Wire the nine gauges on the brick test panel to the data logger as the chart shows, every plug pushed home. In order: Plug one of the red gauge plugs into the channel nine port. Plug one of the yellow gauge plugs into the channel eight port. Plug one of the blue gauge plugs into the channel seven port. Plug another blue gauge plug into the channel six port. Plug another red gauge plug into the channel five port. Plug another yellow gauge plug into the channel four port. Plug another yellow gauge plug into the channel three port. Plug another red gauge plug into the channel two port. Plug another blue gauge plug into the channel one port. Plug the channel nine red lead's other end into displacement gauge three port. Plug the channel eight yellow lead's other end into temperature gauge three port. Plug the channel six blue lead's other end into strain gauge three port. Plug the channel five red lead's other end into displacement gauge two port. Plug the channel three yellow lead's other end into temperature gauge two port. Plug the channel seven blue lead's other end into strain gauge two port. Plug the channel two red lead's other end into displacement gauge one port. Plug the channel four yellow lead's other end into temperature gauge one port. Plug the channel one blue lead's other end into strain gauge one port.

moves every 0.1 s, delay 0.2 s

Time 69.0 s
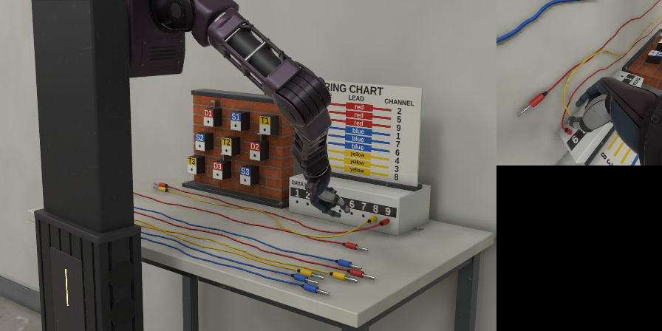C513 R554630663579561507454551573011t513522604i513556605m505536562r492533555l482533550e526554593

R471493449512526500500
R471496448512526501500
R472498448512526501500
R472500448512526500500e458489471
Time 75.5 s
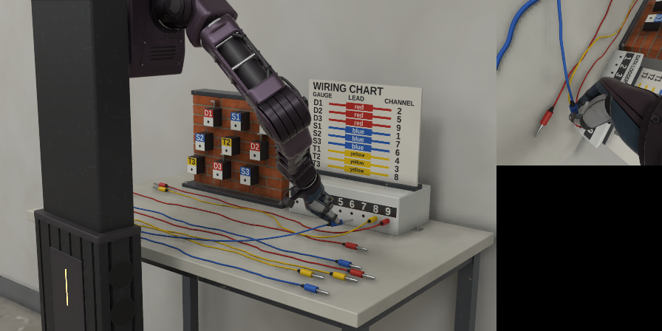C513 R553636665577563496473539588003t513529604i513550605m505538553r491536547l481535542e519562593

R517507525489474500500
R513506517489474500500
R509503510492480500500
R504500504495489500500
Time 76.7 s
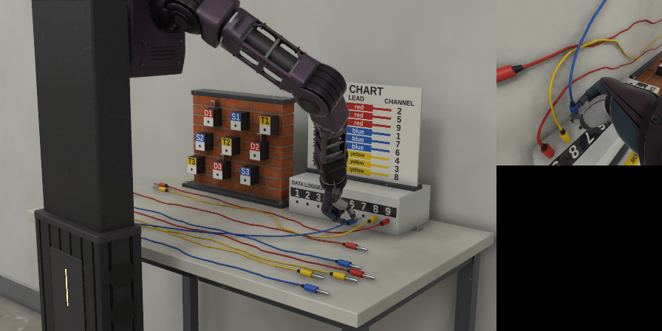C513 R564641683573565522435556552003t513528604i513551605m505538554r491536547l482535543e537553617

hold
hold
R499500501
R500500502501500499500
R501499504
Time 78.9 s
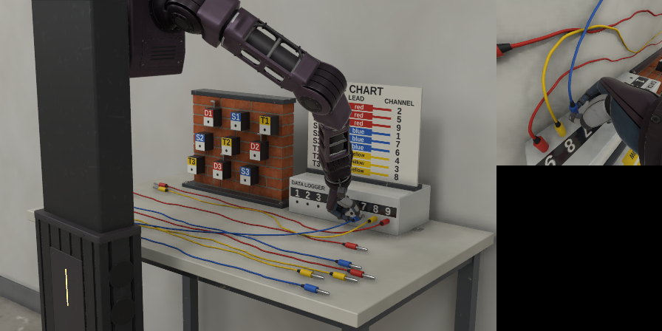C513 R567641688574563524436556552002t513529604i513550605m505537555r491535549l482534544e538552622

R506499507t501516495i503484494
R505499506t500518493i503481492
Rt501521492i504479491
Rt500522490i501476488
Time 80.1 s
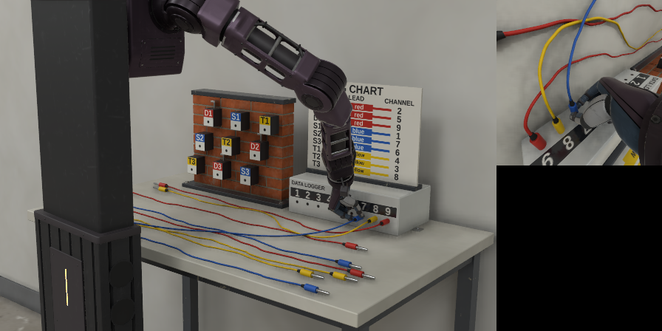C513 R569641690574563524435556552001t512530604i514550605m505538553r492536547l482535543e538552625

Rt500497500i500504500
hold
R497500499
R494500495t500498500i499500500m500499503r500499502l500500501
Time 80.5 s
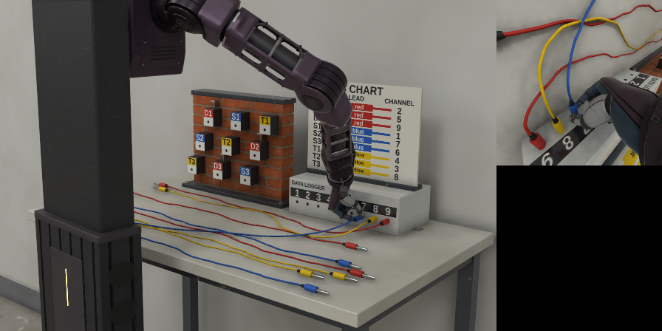C513 R569640690574563524436556552005t512528604i514553605m505538553r492536547l482535543e538552624

R490500490t500498500i499500500m500499506r500498503l500499503
R488500488500501500500t500498500m500499506r500498505l501498504
R488500489m500500504l501499504
R492500493m500500504l500500503
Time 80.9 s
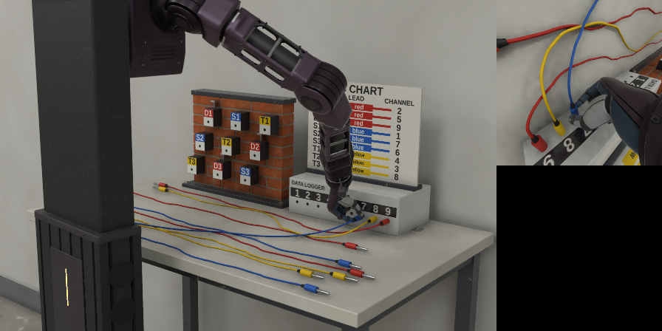C513 R567641688574563524436556552007t512525604i513554605m505537556r492535549l481534544e538552622

R496500497m500500502r500500502l500500502
Rm500500502
Rt501504500i500496500r500500503l501499502
hold
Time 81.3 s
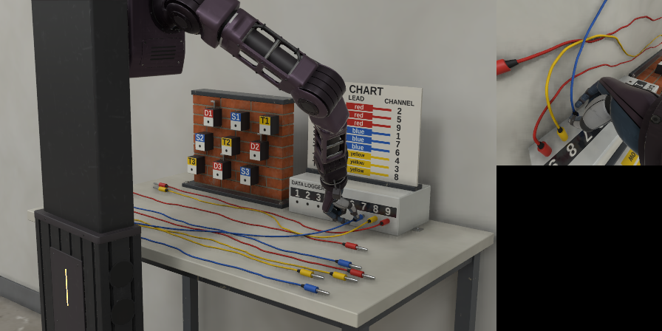C513 R564641685574563523436555553008t512524604i513554605m506536561r492534553l482533548e536553617

Ri500496500l500500501
Rt500503500i500495500
Rt499503500
Rt500503500i501495500
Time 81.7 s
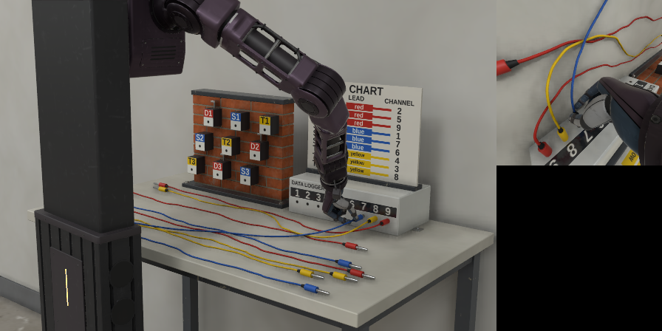C513 R564641684574563523436555553003t513528604i513551605m506536562r492534555l482532550e536553617

Rt500503500i501495500
Rt500503500i500499500
Rt500504499i500494498
R499500500t501512496i502486495m500500498r500500498l500500498
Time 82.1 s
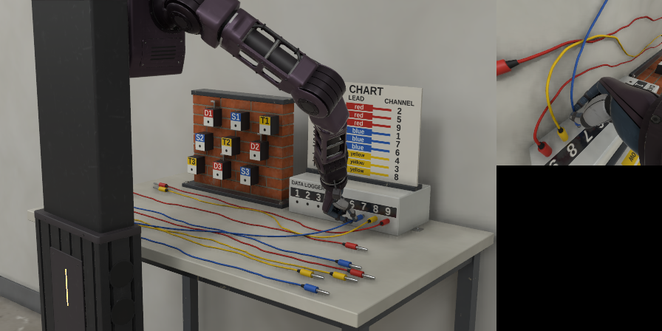C513 R564641685574563523436555553000t513530604i514547606m506536562r492534556l482533550e536553617

Rt502518493i504480491m500500497l501500498
Rt502519492i504479490r500500497
Rm500500497l501501498
Rr500500498
Rm500500497r500500498l500500498
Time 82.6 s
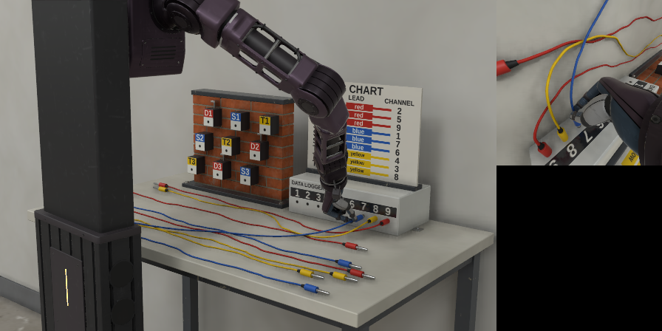C513 R564641685574563523436555553000t513531604i514545606m506537559r492534553l482533548e536553617

Rt502519492r500500498l500500498
Rm500500497r500500498
R502499503
R504499506m500500498r500500498l500500498
R506499508
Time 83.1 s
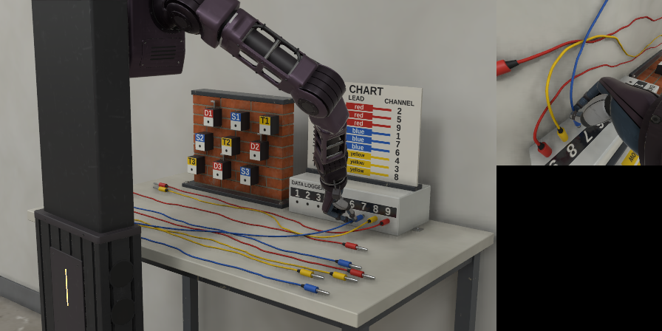C513 R564641685574563523436555553000t513532604i514545606m506537555r492534550l482534545e536553617

R508499509
R510499511m500501499r500501499l500501499
R511499513
R513499515
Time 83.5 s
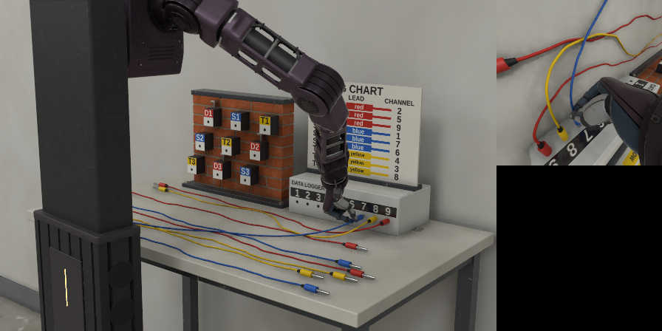C513 R565641685574564522436556553000t513532604i514545606m506537554r492534548l482534544e537553619

R514499516
Rr500501499l500501500
hold
R512500511
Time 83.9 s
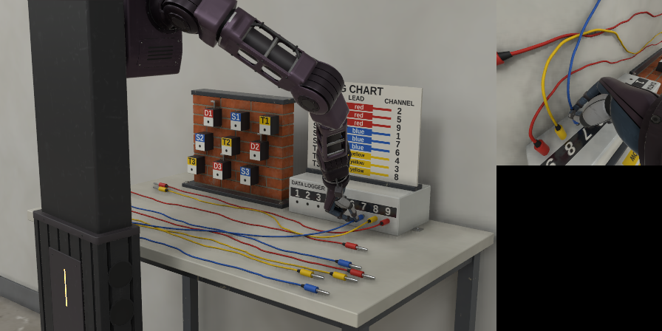C513 R566641687574564522436556553000t516531604i515544606m506538553r492535548l482535543e537552622

hold
hold
hold
R511499512
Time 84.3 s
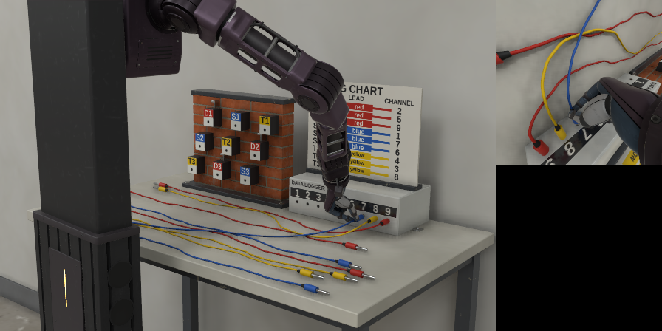C513 R566641687573564522436556552000t516531604i515544605m506538553r492535547l482535543e538552623

R511498512
hold
Rt499514495i502486494r499501500
Rt498508498i501492497m500500501r499500501l501499501
Rm500499503r500500502l501499502
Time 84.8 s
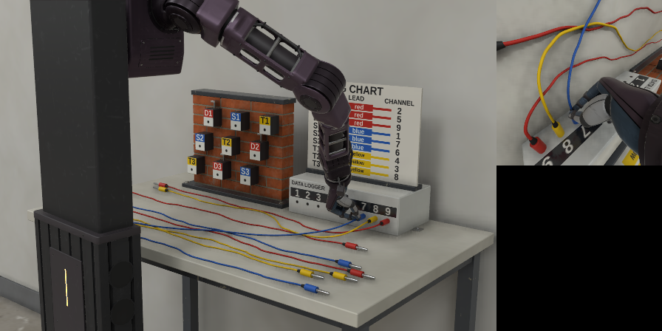C513 R567641689574564522436556553000t516531604i514544605m506538553r492535547l482535543e538552624

Rm500499504r500499503
R503500504t498507498i501493498r500500501
R499500500t497501499i499500499m500500504r500498502l501499502
R497500499t497494500i498508500m500500505r500498503l501498503
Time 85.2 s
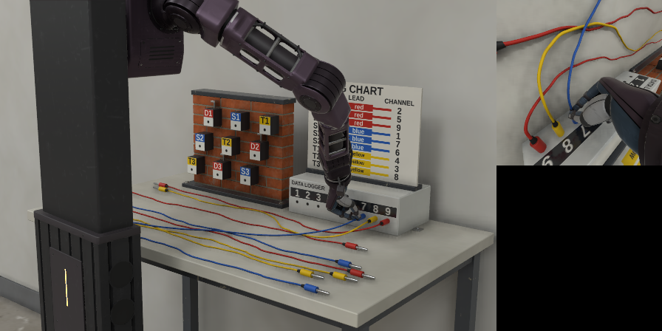C513 R567640689574564523436556553000t515531605i515545606m506537556r492535550l482534545e538552624

R497500499500500500500t498492500i498511500m500500505r500498503l500499502
Rt499492500i499511500r500499503l500500502
R498499500i500506500r500500502l500500501
Rt500499500i500502500l500500501
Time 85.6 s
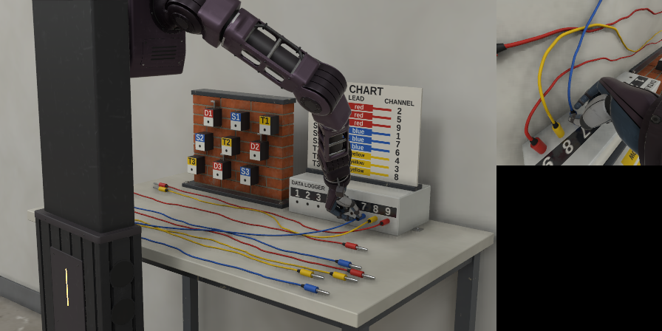C513 R567641688574564523436555553007t513525605i513553606m506536562r492533553l482533547e537553622

Rr500501501l500500502
Ri500499500
Rr500501501
R496497500
R493494499
R489491497
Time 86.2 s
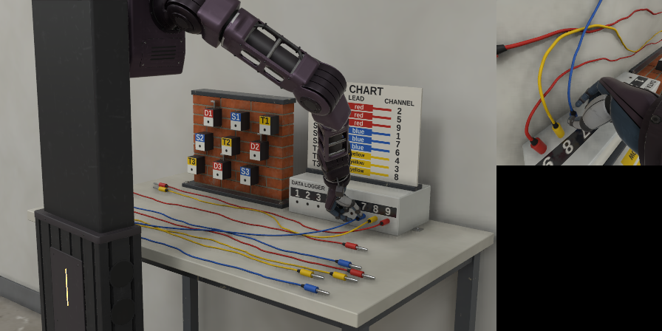C513 R566640688574564523436555553011t513523605i513556606m506537562r492534555l482533550e537553621

R487489495
R483487491
R480485486501501500500
R478484477504510500500
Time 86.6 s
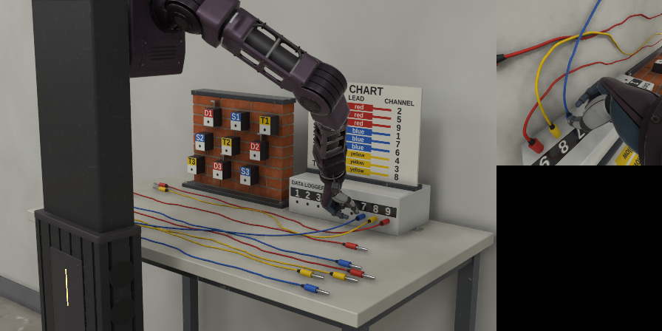C513 R563638687574564523436555553011t513523605i513556606m506537562r492534555l482533550e537552618

R479484468508521501500
R483485462511527501500
R486486459513529500500
R489489457513529500500
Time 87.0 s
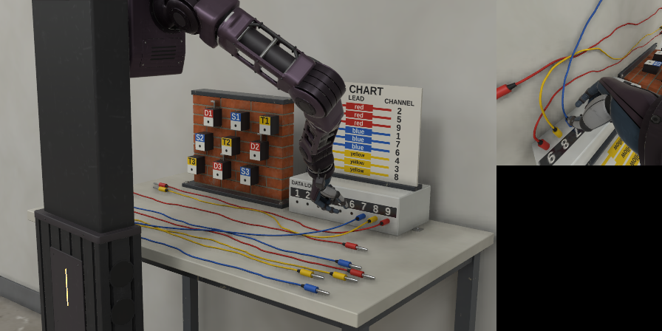C513 R556632679576563517442552563011t513523605i513556606m506537562r492534555l482533550e534552605

R492492456513529500500
R494494456512529500500
R495496456512529500500
R496499455512529500500e481493475
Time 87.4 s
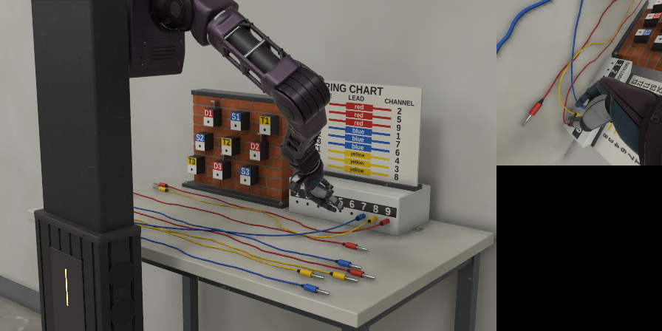C513 R552627661577564498471539587011t513523605i513556606m506537562r492534555l482533550e525552588

R498503455512529500500
R499507456512529500500
R500512458512529501500
R500517465512529501500
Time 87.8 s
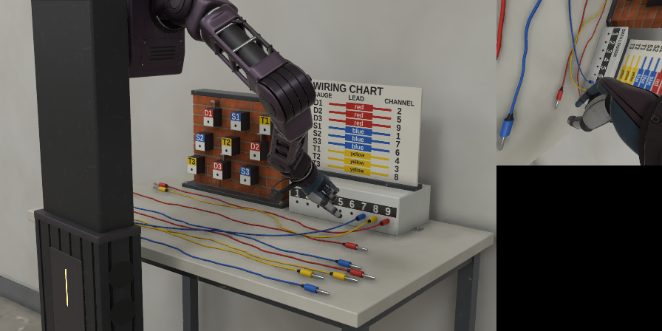C513 R551627644572566480506523597011t513523605i513556606m506537562r492534555l482533550e518549578

R500520473512529501500
R501519485512529500500
R500516493511527500500
R500510499507518500500
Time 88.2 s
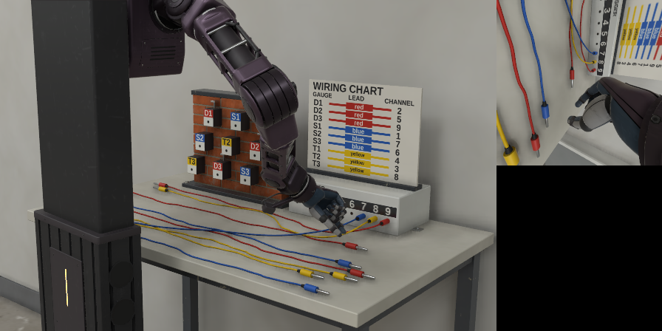C513 R551633629560572466542508590011t513523605i513556606m506537562r492534555l482533550e509552574

R500504501
hold
hold
hold
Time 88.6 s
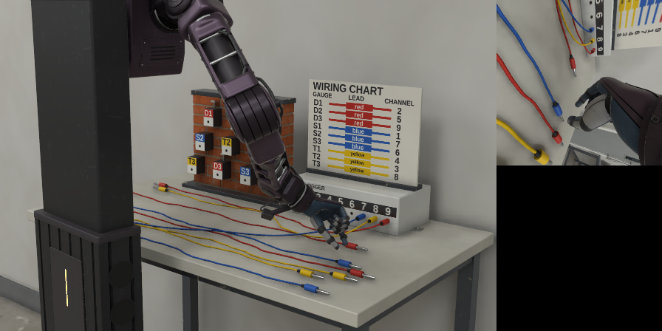C513 R551637627550577459564499577011t513523605i513556606m506537562r492534555l482533550e503559576

hold
hold
R501499502
hold
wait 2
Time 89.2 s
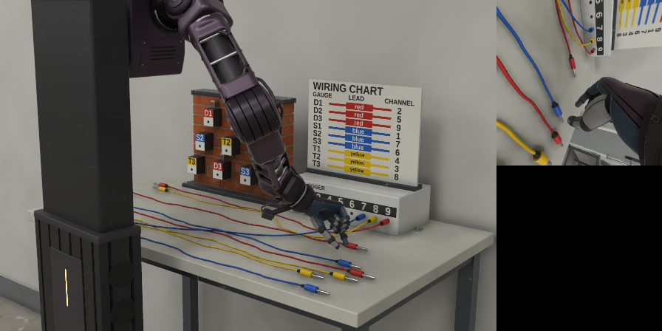C513 R551637627550576459564500577011t513523605i513556606m506537562r492534555l482533550e503559576

R502509498500501500500
R504518496e499508508
R504522496500502500500
R503520499
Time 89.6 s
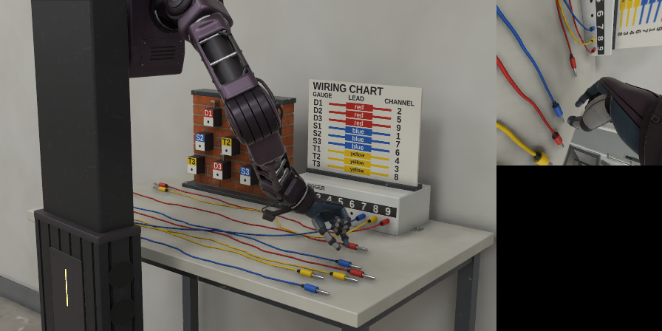C513 R552639626549577459564500577011t513523605i513556606m506537562r492534555l482533550e503560576

R501517500
R500513501
R500507500
hold
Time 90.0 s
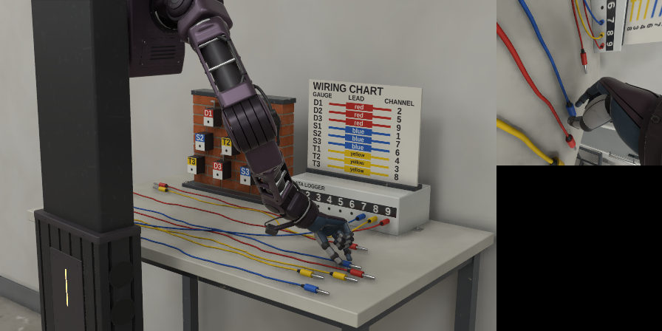C513 R553647626549577458565499576011t513523605i513556606m506537562r492534555l482533550e502564580

hold
R499500501t500505500i500495500
hold
Rt500505500i500494500
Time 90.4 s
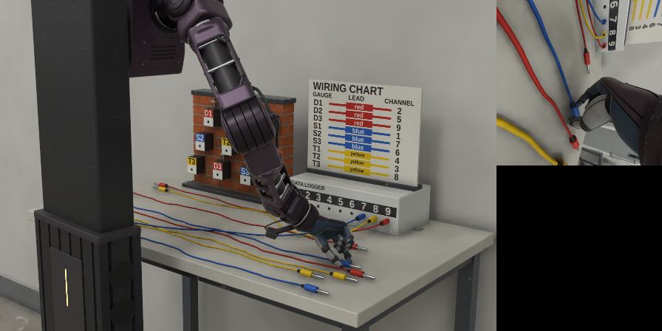C513 R553648625549577458565499576010t513523605i513556606m506537562r492534555l482533550e501565581

Rt500505500i500494500
Rt500501499i500498499
Rt501506498i501493497m500500499
Rt501511496i502488495m500500497r500500497l500500498
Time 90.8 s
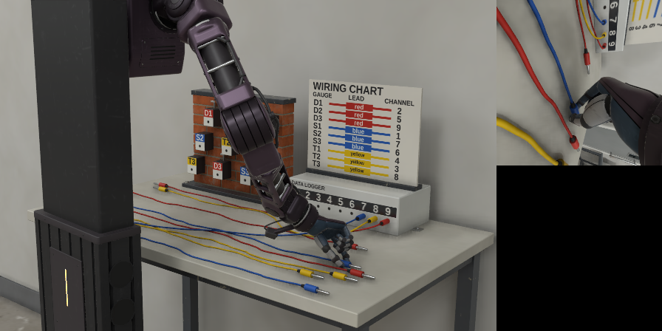C513 R553648626549577458565499576004t512527605i513551606m506537562r492534555l482533550e501565581

Ri501491497l501500498
Rt501507498i501495498m500500497
Ri501495499m500500497r500500498l501500498
Rr500500498l500500498
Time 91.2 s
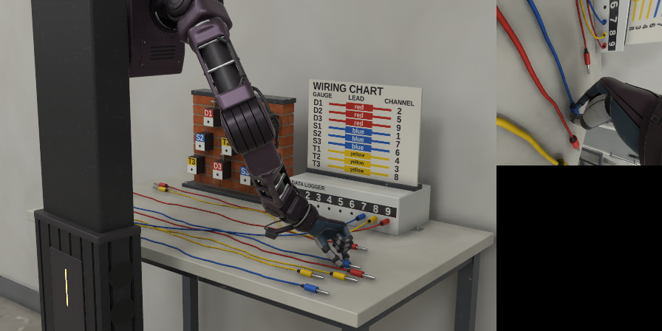C513 R553648625549577458565499576003t512528604i513550605m506537560r492534553l482533548e501565581

Rt501506498m500500497r500500498l500500498
hold
hold
hold
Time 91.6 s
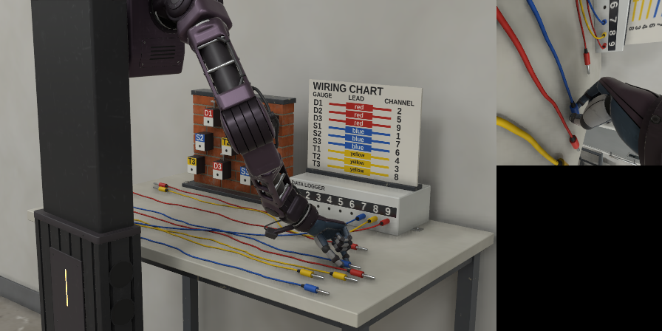C513 R553648625549577458565499576003t513528604i513550606m506537556r492534551l482533546e501565581

hold
R501500500
hold
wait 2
R499495501i501493498r500501499l500501499
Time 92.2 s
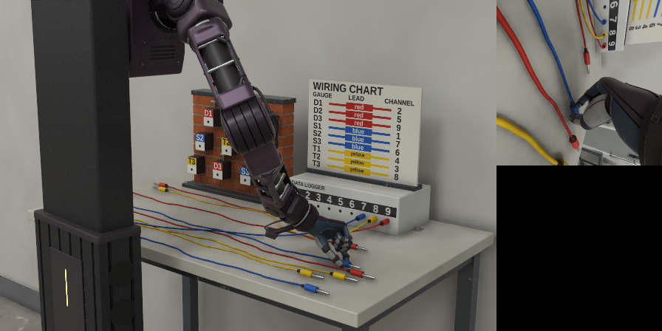C513 R553648625549577458565499576003t513528604i513550606m506537556r492534550l482533546e501565581

R498488502499499500500
R496479506496490500500
R494473514492479500500
R493472528489472500500
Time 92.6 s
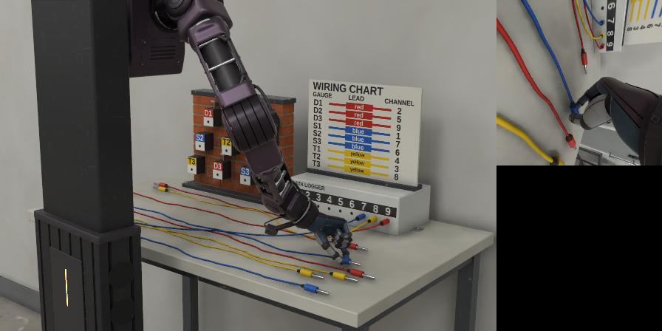C513 R553645626549576458564500577003t513528604i513550606m506537556r492535550l482534545e501564580

R492476541488471500500t501508498i501492497r499501499
R493483551489471499500t501509498i501491497m500501498l500501499
R494490556489471500500t501511497i502489496r500501498
R497496557489470500500t501512496i502489496l500501498
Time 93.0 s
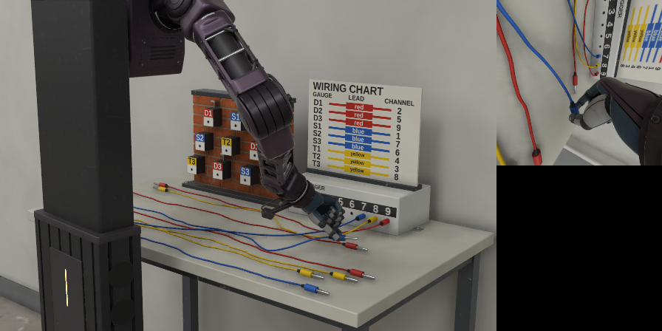C513 R550635637563571468534512593003t513528604i513550605m506537555r492535549l482534545e509557578

R499501557489470500500t501514495i502487495m500500499
R502505556489471500500
R505508556489471500500
R508510554489470500500
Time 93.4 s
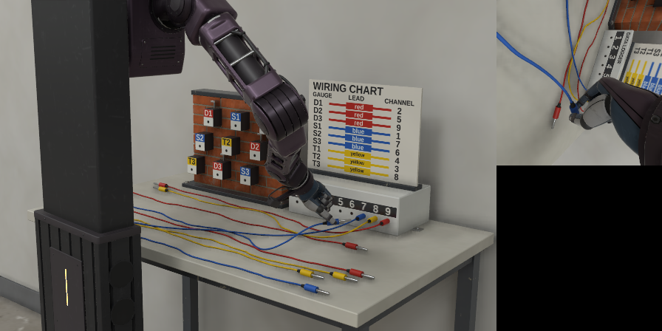C513 R549634659573566485497526597003t512528604i513549605m506538553r492536548l482535543e516560586

R511512549489470500500
R513511541489470500500
R513510532489471500500
R511507522489471500500
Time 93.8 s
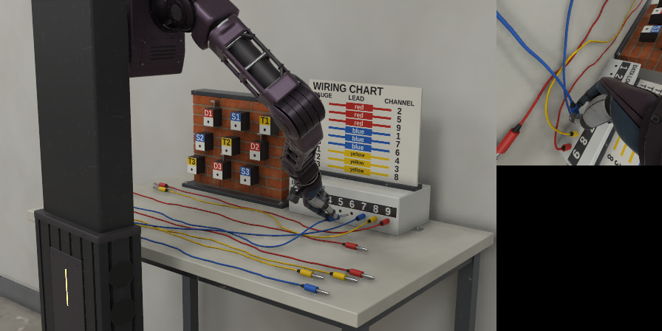C513 R552638679576565504461540583002t512528604i513549605m506538553r492536547l482535543e525562603

R509505513489473500500
R507502506493482500500
hold
R499500500499498501500t502511497i502488496m500500499r499501499
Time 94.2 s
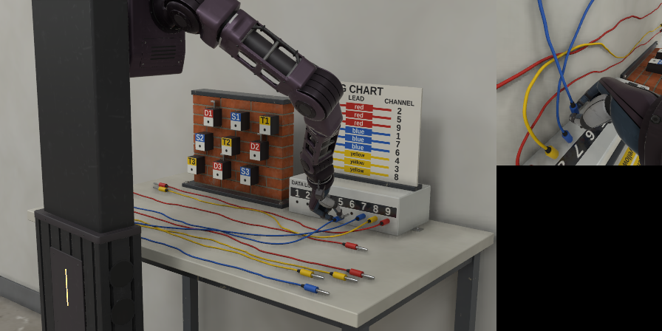C513 R557641688572566523436551557002t512528604i513550605m506538553r492536547l482535543e535555617

Rt501507498i501493497
Rt501506499i501494498m500500501r499500500
Rr500499501l500499501
Rr500499502
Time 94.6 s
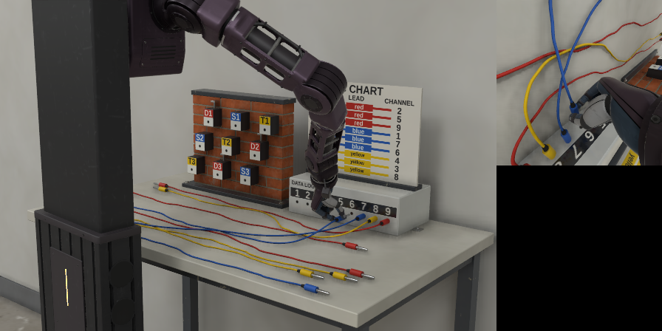C513 R557641688570567524433551554003t513528604i513550605m506538553r491536547l482535543e538552620

Rm500500501
R497499500
hold
hold
hold
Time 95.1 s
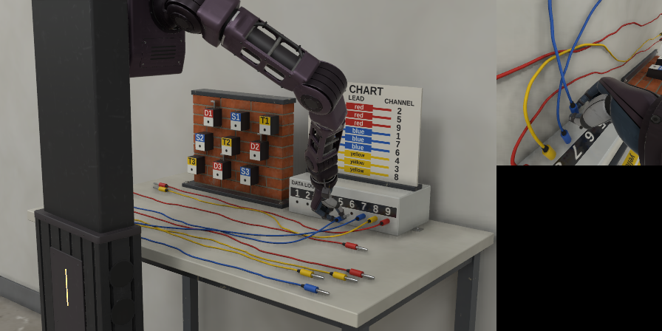C513 R557641688570567524433551554003t513528605i513550605m506538554r491535549l481534544e538552620

hold
R501500502500501500500
R502499504
R503499506500502500500
R503499506
R503499505
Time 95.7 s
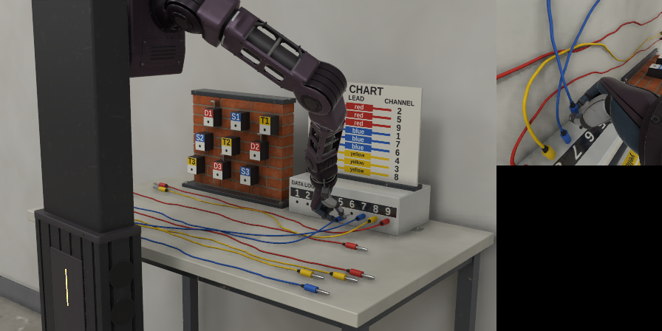C513 R557641689570567524433551555003t513528605i513550605m506538554r491535549l481534544e537552621

R503499505
R503499505
R503499506
R503500505
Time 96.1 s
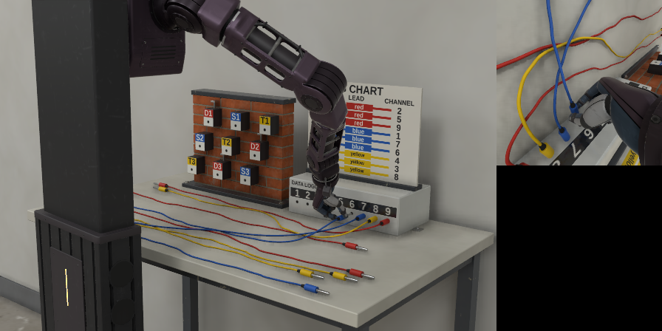C513 R559641691571567523434551556003t513528605i513550605m506538554r491535549l481534544e538552623

hold
R500499501500501499500
hold
hold
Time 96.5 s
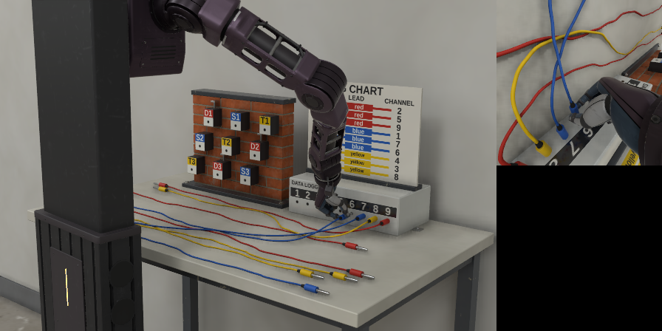C513 R560641692571567523434551555003t513528605i513550605m506538554r491535549l481534544e538552625

hold
R499500501
R501500502t501511497i502490497
R503499504t501512496i502488496r500501499
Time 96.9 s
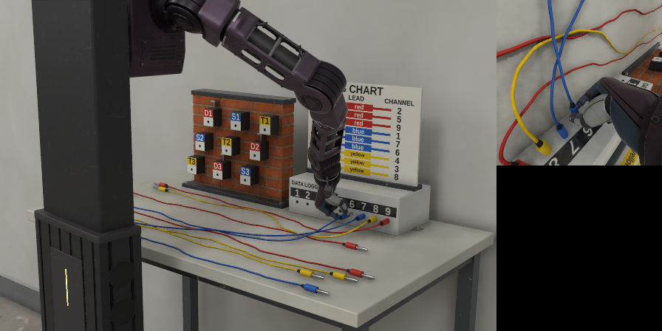C513 R560641692571566522435551556003t513528605i513550605m506538554r491535549l481534544e538552625

R504499506t501513496m500500499
R505499507i501487496l500501499
R505499507t501515495i502485495r500500499
R506499507500500500500t501517493i503482493
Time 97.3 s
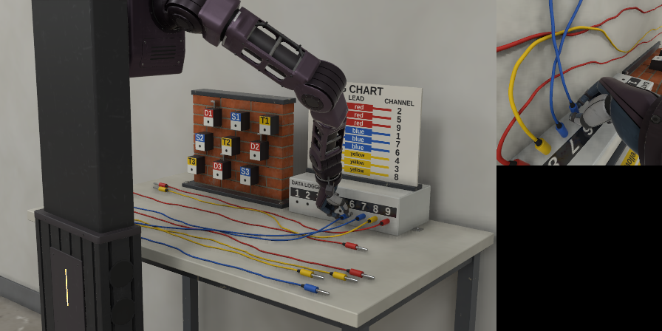C513 R561641693571566522435551556002t513529605i514550605m506538554r491536548l481534544e538552626

Rt502520492i504480491
Rt502522490i505477489m500500499
Rt501524489i505475488
Rt501525488i505475487
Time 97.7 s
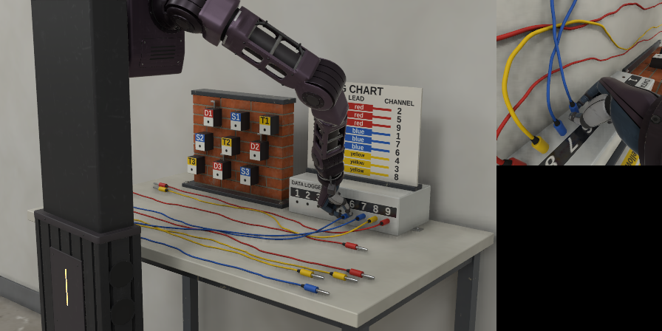C513 R562641695571567522435551556002t514529604i513550605m506538553r491536547l481535543e538551629

hold
R501499501t500513495i502486495
R499500499t500499500i499500500
R498500498t500498500i499502500
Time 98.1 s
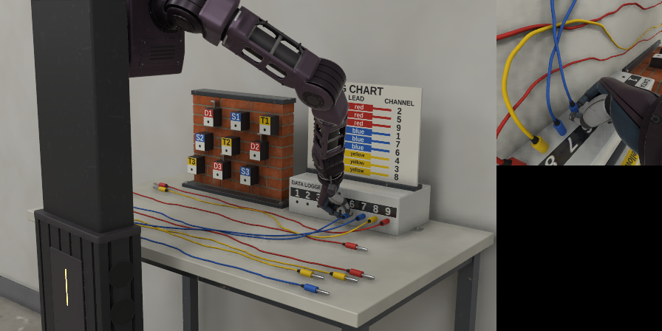C513 R562641695571567522435551556001t514529604i514549605m506538553r491536547l481535543e538551629

Rt501496500i500504500
Rt501497500
hold
R496499498500499500500t500499500i500501500m500500503r500499502l500500501
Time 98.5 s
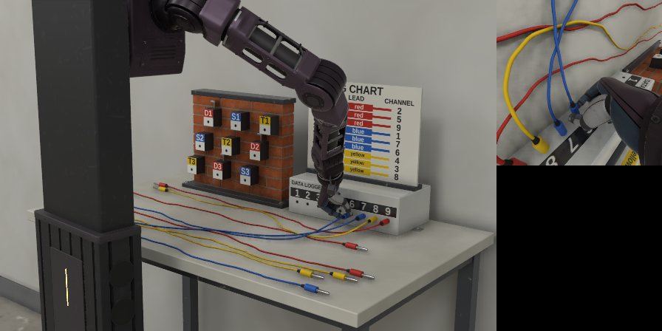C513 R562641695571567522435551556006t513527604i513552606m506538552r491536547l481535543e538551628

R492499494t499499500m500499506r500499503l501498504
R489500490501498499500m499499507l501499503
R488500488r500499505l501498504
R490499490501498499500m499500504l500500503
